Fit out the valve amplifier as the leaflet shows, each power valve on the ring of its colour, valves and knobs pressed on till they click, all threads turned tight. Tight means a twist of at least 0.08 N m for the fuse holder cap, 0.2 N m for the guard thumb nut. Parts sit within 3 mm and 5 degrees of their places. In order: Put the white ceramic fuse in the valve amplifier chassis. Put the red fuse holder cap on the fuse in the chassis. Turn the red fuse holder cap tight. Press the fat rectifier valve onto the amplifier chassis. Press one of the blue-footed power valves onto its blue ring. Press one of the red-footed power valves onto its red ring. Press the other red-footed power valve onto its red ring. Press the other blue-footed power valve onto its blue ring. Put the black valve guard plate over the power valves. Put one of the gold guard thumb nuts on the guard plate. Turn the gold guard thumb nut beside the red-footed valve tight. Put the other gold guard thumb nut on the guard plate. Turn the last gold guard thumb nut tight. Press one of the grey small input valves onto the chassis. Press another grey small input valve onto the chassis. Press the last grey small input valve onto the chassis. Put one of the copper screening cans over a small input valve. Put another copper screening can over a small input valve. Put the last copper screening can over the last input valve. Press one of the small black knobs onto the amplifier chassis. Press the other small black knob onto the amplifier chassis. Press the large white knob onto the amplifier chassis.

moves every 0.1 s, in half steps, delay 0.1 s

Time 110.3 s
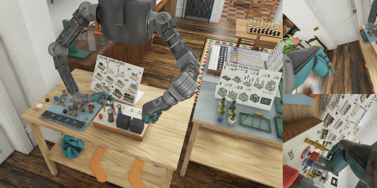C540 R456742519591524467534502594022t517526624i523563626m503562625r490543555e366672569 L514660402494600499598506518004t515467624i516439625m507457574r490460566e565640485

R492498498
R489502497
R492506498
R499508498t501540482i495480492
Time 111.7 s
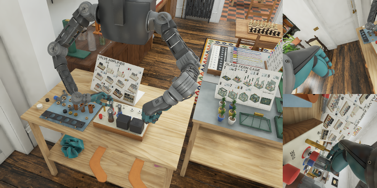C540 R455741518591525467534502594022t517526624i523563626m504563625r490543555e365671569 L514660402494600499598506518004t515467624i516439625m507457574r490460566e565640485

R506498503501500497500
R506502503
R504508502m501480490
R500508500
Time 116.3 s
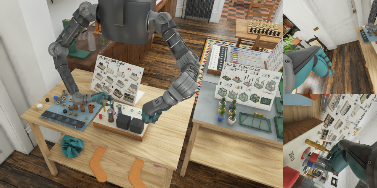C540 R456742519591524467534501594022t513526624i523562626m506564626r490543555e366672569 L514660402494600499598506518004t515467624i516439625m507457574r490460566e565640485

R504496500
R502500499
Rm506481490
R500502500
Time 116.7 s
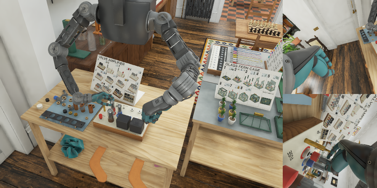C540 R456742519591524467534502594022t515525624i522563626m499562625r490543555e366672569 L514660402494600499598506518004t515467624i516439625m507457574r490460566e565640485

R501504502
R500504500
hold
hold
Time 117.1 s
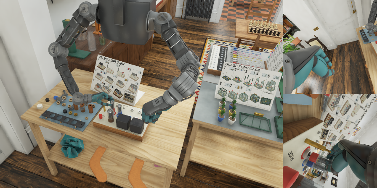C540 R456742519591524467534501594022t514526624i523562625m509564625r490543555e366672569 L514660402494600499598506518004t515467624i516439625m507457574r490460566e565640485

R499500498m496479489
R500500496
R499500494
R498496497t506540483i497483493m493478489
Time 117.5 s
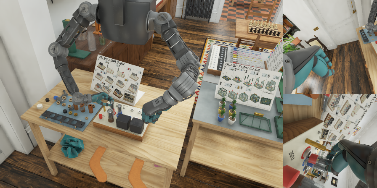C540 R456742519591524467534501594022t513525624i524561625m512563625r490543555e366672569 L514660402494600499598506518004t515467624i516439625m507457574r490460566e565640485

hold
R497500499
R500502500t508539483i498482493m500479489
R502504499
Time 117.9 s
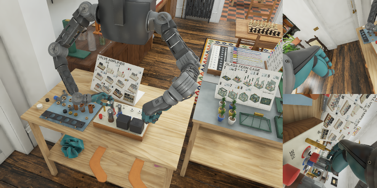C540 R456742518591524467534502594022t514525624i523562625m504563625r490543555e366672569 L514660402494600499598506518004t515467624i516439625m507457574r490460566e565640485

hold
R500504500
hold
R499502503
R498500504
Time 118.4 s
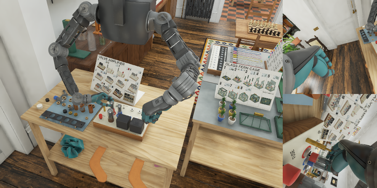C540 R456742518591524467533501594022t515525624i525562625m509563625r490543555e367672569 L514660402494600499598506518004t515467624i516439625m507457574r490460566e565640485

hold
R498498501
R498496501t506540482m496478488
R497498502
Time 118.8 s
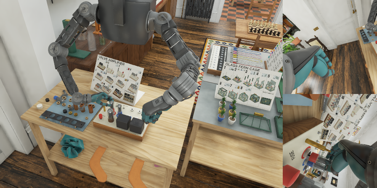C540 R456742519591524467534502594022t515525624i525562625m509563625r490543555e366672569 L514660402494600499598506518004t515467624i516439625m507457574r490460566e565640485

R498502501m499480489
Rt503541482m505485493
R501504502
R500504500t501540482m504484492
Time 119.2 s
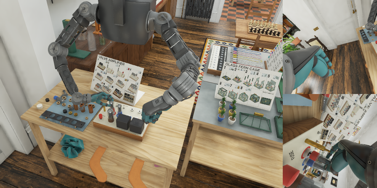C540 R455742519591524467534502594022t518525624i525563625m502562625r490543555e366672569 L514660402494600499598506518004t515467624i516439625m507457574r490460566e565640485

R498502501
R499500503m501482491
R498500504
R499498503t500540483
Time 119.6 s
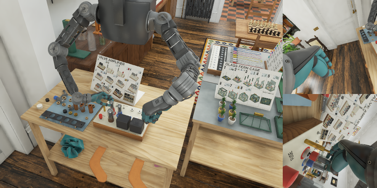C540 R455741519591524467534501594022t518525624i525562625m505562625r490543555e366672569 L514660402494600499598506518004t515467624i516439625m507457574r490460566e565640485

R503498501
hold
R502502499
hold
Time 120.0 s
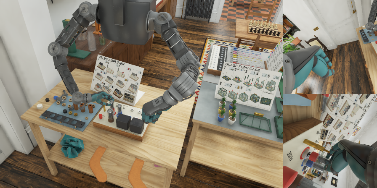C540 R456741519591524467534501594022t517525624i525562625m505563625r490543555e365672570 L514660402494600499598506518004t515467624i516439625m507457574r490460566e565640485

R500504500
hold
R500502500
R500502500
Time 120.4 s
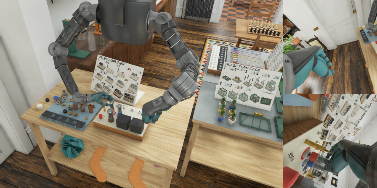C540 R456742519591524467534502594022t516525624i525562625m505563625r490543555e366672570 L514660402494600499598506518004t515467624i516439625m507457574r490460566e565640485

R500504500
hold
R500502500
R500502500
R500504500
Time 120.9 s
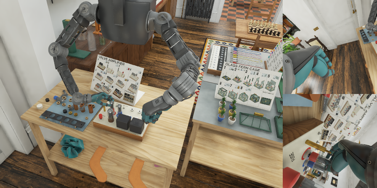C540 R456743519591524467534502594022t516525624i525562625m505563625r490543555e366672569 L514660402494600499598506518004t515467624i516439625m507457574r490460566e565640485

hold
R500502500498500501500
R500502500
R500504500
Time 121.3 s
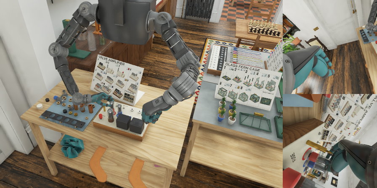C540 R456743519591524467534502594022t516525624i525562625m505563625r490543555e366672569 L514660402494600499598506518004t515467624i516439625m507457574r490460566e565640485

hold
R502502499
R500502500499500503500
R500504500t501539483m500480490
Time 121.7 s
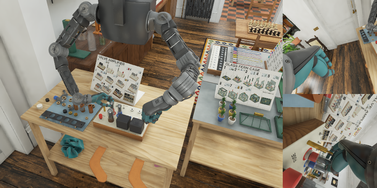C540 R456744519591524467534502594022t516525624i525562625m505563625r490543555e367673569 L514660402494600499598506518004t515467624i516439625m507457574r490460566e565640485

hold
R500506500
hold
R499504498500500500500
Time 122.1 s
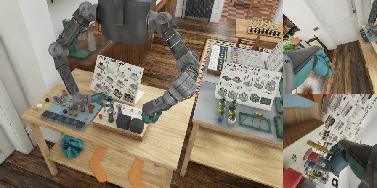C540 R456744520591525467533503594022t515525624i525562625m506563625r490543555e367672569 L514660402494600499598506518004t515467624i516439625m507457574r490460566e565640485

R499502498502500499500
hold
R500500500
hold
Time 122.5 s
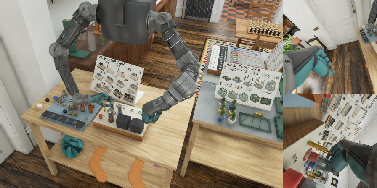C540 R456744519591525467533501594022t515525624i525562625m506563625r490543555e367673569 L514660402494600499598506518004t515467624i516439625m507457574r490460566e565640485

hold
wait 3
R501502497502500499500i496481492
R500502496504500500500
R500504496505500501500
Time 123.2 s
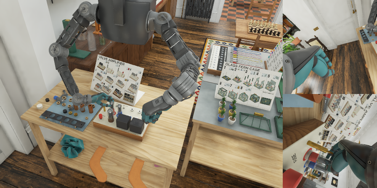C540 R456744519591525468533500594022t515525624i525562625m506563625r490543555e367673569 L514660402494600499598506518004t515467624i516439625m507457574r490460566e565640485

R499508498
R498512501
R498514501
R498516501t505540483
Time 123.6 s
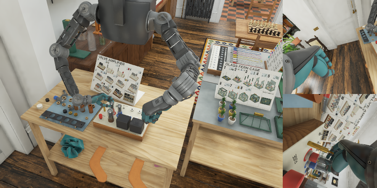C540 R456745519591525468533498594022t513526624i524562625m506564625r490543555e368673568 L514660402494600499598506518004t515467624i516439625m507457574r490460566e565640485

R498518501
R497520502
R497522502
R497522502
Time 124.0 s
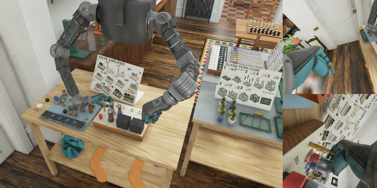C540 R456746519592525469533498594022t509526624i524562625m506564625r490543555e369674568 L514660402494600499598506518004t515467624i516439625m507457574r490460566e565640485

hold
hold
R501500502500500500500
hold
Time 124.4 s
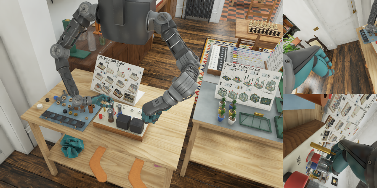C540 R455746519592525468533498594022t508526624i524561625m506563625r490543555e369674568 L514660402494600499598506518004t515467624i516439625m507457574r490460566e565640485

hold
hold
hold
R500500500500500500500
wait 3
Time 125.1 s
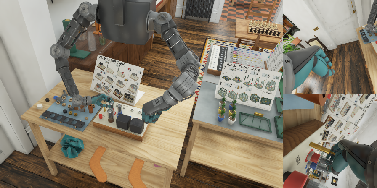C540 R455746519592525469533497594023t510525624i524562625m507564625r490543555e369674568 L514660402494600499598506518004t515467624i516439625m507457574r490460566e565640485

R500500500
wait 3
R500500500500500500500t506531489i497486495m499485493
Rt502511498i499495499m500495498
Rt500499500i500501500m500501500
Rt500497500i500503500m500503500
Rt500496500i500505500m500505500
Rt503494500i500511500m500510500r500498505
Rt504496500i500509500m500507500r500499505
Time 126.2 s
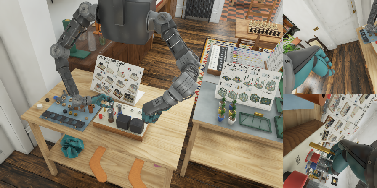C540 R455746519592525469533498594031t510521624i524566625m507568626r490543555e369674568 L514660402494600499598506518004t515467624i516439625m507457574r490460566e565640485

Rt504499500i499505500r500499505
Rt502502500r500499506
Rt501502500
Rm500499500r500499504
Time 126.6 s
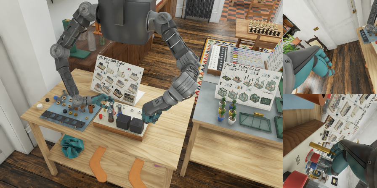C540 R455746519592525469533498594040t514519624i524574625m507574626r490541563e369674568 L514660402494600499598506518004t515467624i516439625m507457574r490460566e565640485

Rt501501500
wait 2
R499504505498502501500
R499504510495502503500
R500484512
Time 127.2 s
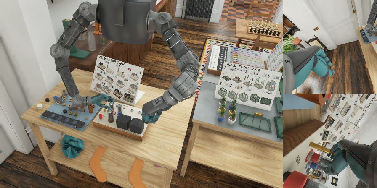C540 R455746519591525468533498594038t515520624i524574625m507573626r490540566e369674568 L514660402494600499598506518004t515467624i516439625m507457574r490460566e565640485

R500456507
R499432505501500502500
R499424510504500507500t499503500
R496438521509498515500
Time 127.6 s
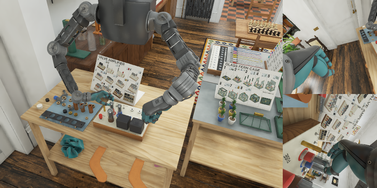C540 R455738521591526467534500594039t516519624i524574625m507573626r490540566e363670571 L514660402494600499598506518004t515467624i516439625m507457574r490460566e565640485

R492460533513496525500t499500500
R489496548517494536500
R486526559523494547500t500499500
R485546565527494554500
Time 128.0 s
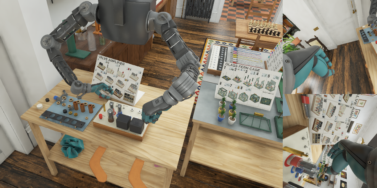C540 R453731528585545472532498595038t515520624i524574625m507573626r490540566e354661573 L514660402494600499598506518004t515467624i516439625m507457574r490460566e565640485

R486554566526492556500
R487556568527492558500
R488556570527492558500e522490443
R485558569527492558500
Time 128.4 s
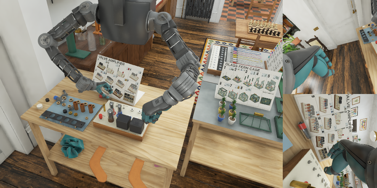C540 R449742542561578487530493595038t515520624i524574625m507573626r490540566e354656566 L514660402494600499598506518004t515467624i516439625m507457574r490460566e565640485

R487560568527492558500
R490562569526494559500
R490560566525494557500
R489554560523494551500
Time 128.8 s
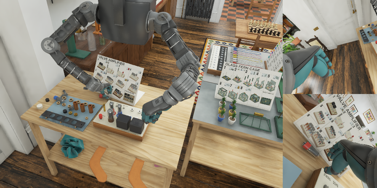C540 R445756558524597506529487595038t515520624i524574625m507573626r490540566e363658554 L514660402494600499598506518004t515467624i516439625m507457574r490460566e565640485

R491546552519496544500
R494534536514496531500
R496520525509498520500
R497508511504498511500
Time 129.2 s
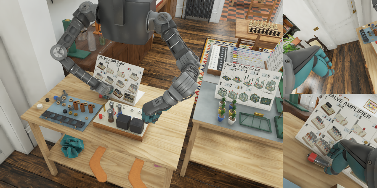C540 R442766569493598520530483594038t515520624i524574625m507573626r490540566e376665548 L514660402494600499598506518004t515467624i516439625m507457574r490460566e565640485

hold
R502500499500500500500
hold
R500502500
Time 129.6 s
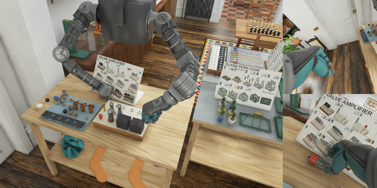C540 R442767570488597522530483594038t515520624i524574625m507573626r490540566e378666547 L514660402494600499598506518004t515467624i516439625m507457574r490460566e565640485

R501506502502500499500
R503514501502498499500
R504522500502498499500
R503528501502498499500
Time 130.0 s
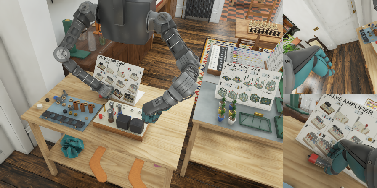C540 R442769570488597522530482594038t515520624i524574625m507573626r490540566e379667547 L514660402494600499598506518004t515467624i516439625m507457574r490460566e565640485

R501526502
R500518500
R500510500m499501500
R501504502500500500500m499502500
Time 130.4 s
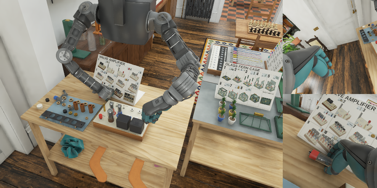C540 R442773570488597523529481594038t515520624i524574625m507572625r490540566e382670548 L514660402494600499598506518004t515467624i516439625m507457574r490460566e565640485

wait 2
Rt500503500i500497500m500497500
Rt500505500i500495500m500495500
hold
Rt500504500i500495500m500495500
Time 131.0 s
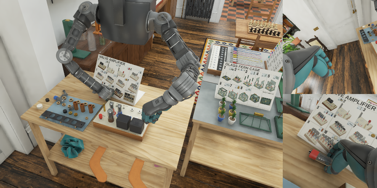C540 R442774570488597523529481594031t515523624i524570625m506569625r490540566e382670548 L514660402494600499598506518004t515467624i516439625m507457574r490460566e565640485

Rt500504500i500495500m500495500
Rt500501500i500495500m501500500
Rt500505499i500498499m500498499
Rt501521494i499492497m500491496r500501498
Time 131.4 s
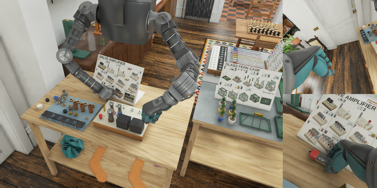C540 R442774571488597523529481594027t515524625i524566626m506567626r490540566e382670548 L514660402494600499598506518004t515467624i516439625m507457574r490460566e565640485

Rt503534487i498485495m499484493r500500497
R500500500t504538483i497481493m499481491r500500497
Rt505538483i497480493m499480491r500500497
Rr500500497
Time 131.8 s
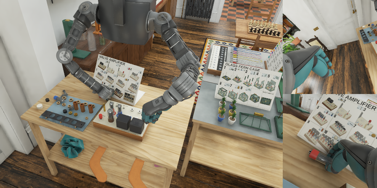C540 R442774571488597523529481594023t515528624i523566625m506566625r490540563e383670548 L514660402494600499598506518004t515467624i516439625m507457574r490460566e565640485

Rr500500497
Rr500501497
hold
Rr500501497
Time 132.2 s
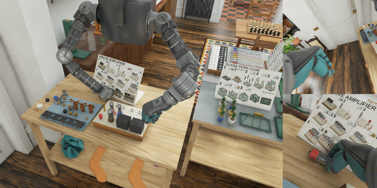C540 R442774571488597523529481594023t515528624i523566625m507566625r490541559e383670548 L514660402494600499598506518004t515467624i516439625m507457574r490460566e565640485

R500494500
R500486500
R500470500r500501499
R502456496499502498500
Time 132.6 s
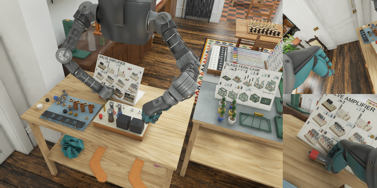C540 R442772571488597523529481594023t515528624i523566625m507566625r490542556e382670548 L514660402494600499598506518004t515467624i516439625m507457574r490460566e565640485

R510442485497506490500
R520434474493510483500
R531434458487518475500
R545440446481524465500
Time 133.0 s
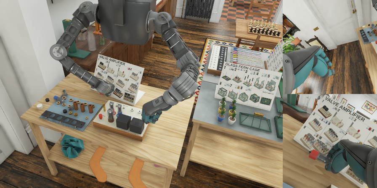C540 R446759567498598519532482593023t515528624i523566625m507566625r490543556e375664547 L514660402494600499598506518004t515467624i516439625m507457574r490460566e565640485

R554448433477530458500
R561456427473532454500
R564460423468534454500
R565460425465534456500
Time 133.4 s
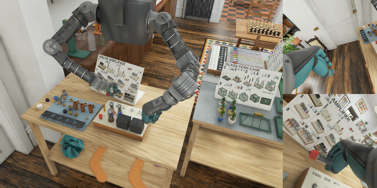C540 R459749552530595499547486587023t515528624i523566625m507565625r490543556e365659553 L514660402494600499598506518004t515467624i516439625m507457574r490460566e565640485

R565460425461536458500e481510539
R567462425459536459500
R570464426459534462500
R570464426455534464500
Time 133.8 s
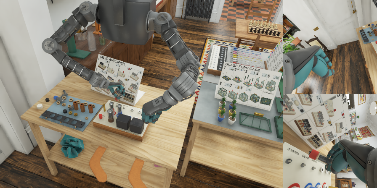C540 R473739534551578465565492576023t515528624i523566625m507565625r490543556e361662561 L514660402494600499598506518004t515467624i516439625m507457574r490460566e565640485

R572464425454534465500
R573466427451534468500
R570472433454532474500
R565478441459530478500
